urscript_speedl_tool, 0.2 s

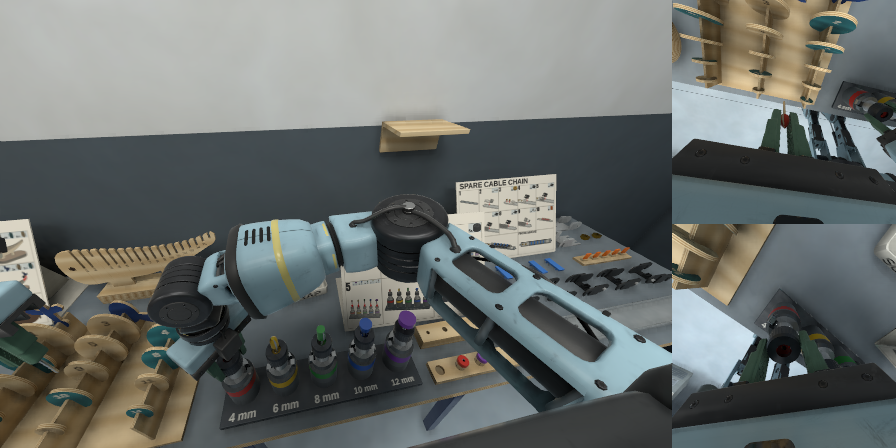R -201 456 195, 0 100 1, 46 0 89, 41. L -436 331 150, -1 100 0, 99 1 17, 10. Base. Head -10 35. Camera 605, 0 58 81, 100 0 0

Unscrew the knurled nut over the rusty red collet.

speedl(in_tool([0.000, 0.000, 0.000, 0.00, 0.00, -1.90]), a=5) # right
rq_move(252) # right
speedl(in_tool([0.000, 0.000, 0.000, 0.00, 0.00, 0.00]), a=5) # left
rq_move(255) # left
set_base([0.000, 0.000, 0.00])
set_head([0.00, 0.00])
